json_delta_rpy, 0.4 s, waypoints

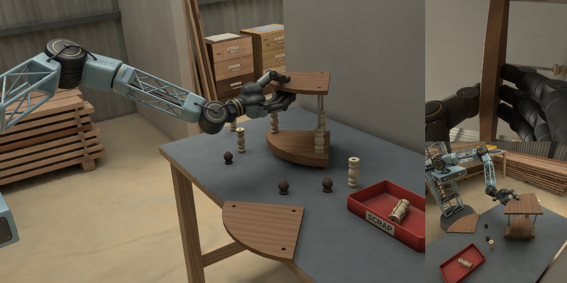R 1065 20 261, 99 -10 13, 13 -4 -99, 9, tips 0 -21 175, 30 12 178, 0 12 178, -30 11 178. Base. Camera 111 -1014 684, 49 78 -39, 82 -57 -10

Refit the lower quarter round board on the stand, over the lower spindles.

{"arm": {"position": {"x": -0.8, "y": 0.1, "z": -66.8}, "rotation": {"roll": 0.0, "pitch": -0.3, "yaw": 0.0}, "grip": 0.00, "thumb": {"thumb_x": 0.0, "thumb_y": 20.0, "thumb_z": -8.8}, "index": {"index_x": 0.0, "index_y": -11.5, "index_z": -4.8}, "middle": {"middle_x": 0.0, "middle_y": -11.0, "middle_z": -4.7}, "ring": {"ring_x": 0.0, "ring_y": -13.8, "ring_z": -6.3}}, "base": {"forward": 0.1, "left": 0.0, "turn_left": 0.0}}
